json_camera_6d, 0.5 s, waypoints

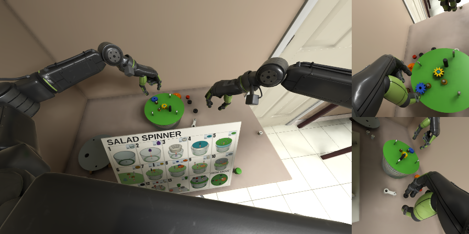R 166 -47 539, 0 56 83, -87 -41 27, 26, tips 15 26 124, 24 67 126, 7 67 126, -10 40 66, -21 39 59. L -108 -126 605, 8 64 76, -83 47 -31, 28, tips 15 -17 124, 15 -76 125, 7 -44 74, -10 -40 66, -21 -39 59. Base. Head 9 56. Camera 605, 0 -56 -83
{"right": {"position": [0.166, -0.047, 0.539], "rotation": [-0.494, 0.721, -0.485, -0.869, -0.411, 0.274], "gripper": 0.026, "thumb": [0.015, 0.026, 0.124], "index": [0.024, 0.067, 0.126], "middle": [0.007, 0.067, 0.126], "ring": [-0.010, 0.040, 0.066], "little": [-0.021, 0.039, 0.059]}, "left": {"position": [-0.108, -0.126, 0.605], "rotation": [0.551, 0.608, -0.571, -0.830, 0.466, -0.305], "gripper": 0.028, "thumb": [0.015, -0.017, 0.124], "index": [0.015, -0.076, 0.125], "middle": [0.007, -0.044, 0.074], "ring": [-0.010, -0.040, 0.066], "little": [-0.021, -0.039, 0.059]}, "base": [0.000, 0.000, 0.000], "head": [0.150, 0.978]}

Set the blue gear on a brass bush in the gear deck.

{"right": {"position": [0.166, -0.047, 0.539], "rotation": [-0.494, 0.721, -0.485, -0.869, -0.411, 0.274], "gripper": 0.026, "thumb": [0.015, 0.026, 0.124], "index": [0.023, 0.068, 0.126], "middle": [0.007, 0.067, 0.126], "ring": [-0.010, 0.040, 0.066], "little": [-0.021, 0.039, 0.060]}, "left": {"position": [-0.108, -0.095, 0.653], "rotation": [0.556, 0.610, -0.564, -0.828, 0.464, -0.314], "gripper": 0.028, "thumb": [0.015, -0.017, 0.124], "index": [0.015, -0.076, 0.125], "middle": [0.007, -0.044, 0.074], "ring": [-0.010, -0.040, 0.066], "little": [-0.022, -0.039, 0.060]}, "base": [0.000, 0.000, 0.000], "head": [0.150, 0.978]}
